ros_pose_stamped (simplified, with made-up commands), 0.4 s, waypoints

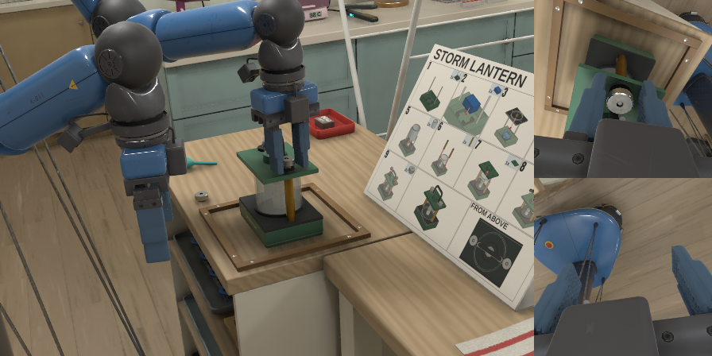R 312 -334 160, 1 0 -100, 0 -100 0, 94. L 504 -116 145, 0 0 -100, -92 -39 0, 35. Base. Camera 404 -1067 539, 6 91 -40, 99 -10 -8
right_pose: {position: {x: 0.3119, y: -0.3344, z: 0.1599}, orientation: {x: 1.000, y: 0.001, z: 0.005, w: 0.002}}
right_gripper: {position: 0.0940}
left_pose: {position: {x: 0.5043, y: -0.1162, z: 0.1446}, orientation: {x: -0.833, y: 0.553, z: -0.001, w: 0.001}}
left_gripper: {position: 0.0347}
base: {forward: 0.0000, left: 0.0000, turn_left: 0.000}

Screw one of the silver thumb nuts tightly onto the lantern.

right_pose: {position: {x: 0.3119, y: -0.3342, z: 0.1599}, orientation: {x: 1.000, y: 0.001, z: 0.005, w: 0.002}}
left_pose: {position: {x: 0.5080, y: -0.1117, z: 0.1449}, orientation: {x: -0.976, y: 0.216, z: 0.000, w: 0.002}}
left_gripper: {position: 0.0147}
base: {forward: 0.0001, left: -0.0001, turn_left: 0.000}
